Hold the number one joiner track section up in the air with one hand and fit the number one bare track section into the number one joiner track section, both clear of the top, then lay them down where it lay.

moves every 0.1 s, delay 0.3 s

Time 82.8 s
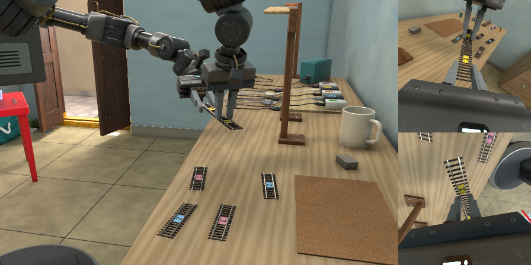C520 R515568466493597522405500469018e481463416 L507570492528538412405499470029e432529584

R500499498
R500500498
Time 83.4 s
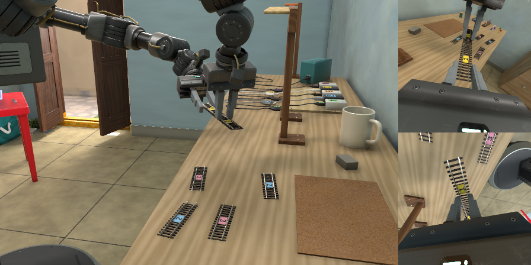C520 R515568466492597523405500469018e481463415 L507570491528538412405499470029e432529583

hold
R500500501
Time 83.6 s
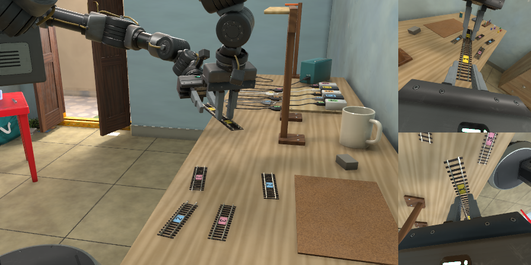C520 R515568465492597523405500469018e481463415 L507570491528538412405499470029e432529583

L500499501500500500512
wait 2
R499500500
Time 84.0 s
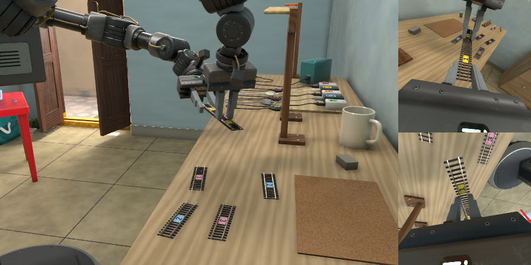C520 R515568466492597523405500469018e481463415 L507570491528538412405499470029e432529583

hold
L499497502
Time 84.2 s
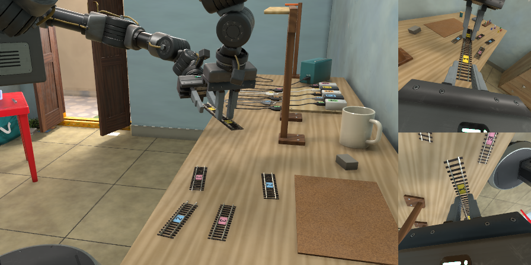C520 R515568466492597523405500469018e481463415 L507570491528538412405499470038e432529583

L498493506
R500500498e500498501 L496487513
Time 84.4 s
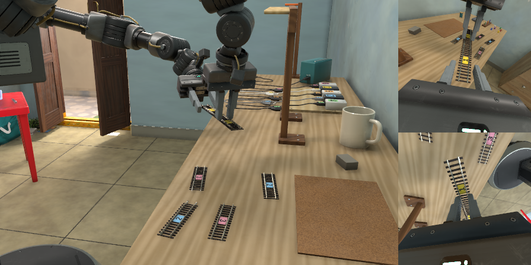C520 R515568466492597523405500469018e481463415 L507570491528538412405499470041e432529583

R501502493500501500500 L493481519
R502506484500503500500 L492477525
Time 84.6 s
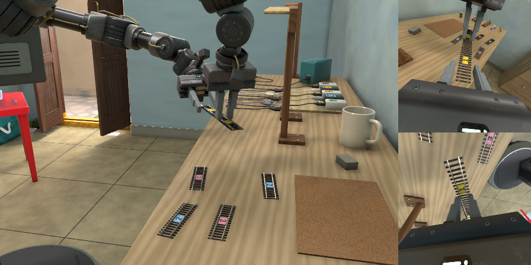C520 R515568466492597523405500469018e481463415 L507569492528538412405499470041e432528585

R503510474500505500500 L492477526
R505512466500506500500 L493484519
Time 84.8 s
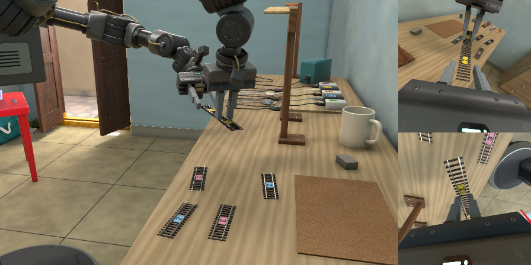C520 R515568465492597523405500469018e481462415 L506566495528538412405499469041e431527590

R506514461500507500500 L496490512
R507515460500507499500 L498496505
